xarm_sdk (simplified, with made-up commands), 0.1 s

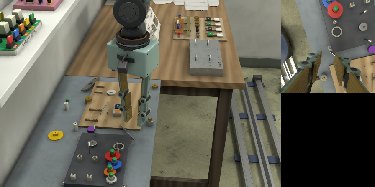R 658 -54 100, -1 -2 -100, 93 -38 0, 34. Base. Camera 542 871 759, 9 -84 -53, -99 -10 0
arm.set_servo_cartesian([658.5, -54.3, 100.1, 179.8, 1.2, 67.7])
arm.set_gripper_position(165)
base.move(0.0, 0.0, 0.0)

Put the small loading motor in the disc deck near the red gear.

arm.set_servo_cartesian([635.7, -106.0, 88.1, 180.1, 0.8, 67.7])
